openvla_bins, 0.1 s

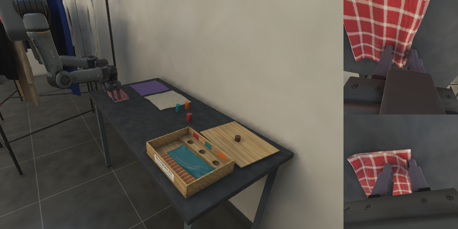R -398 -117 1505, 5 85 52, -83 32 -45, 32. L -496 -189 1635, 5 86 51, -83 32 -45, 32. Base. Camera 1402, 1 -88 -48

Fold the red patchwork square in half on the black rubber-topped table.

127 128 128 128 128 128 97 127 128 127 128 128 128 99 128 128 128
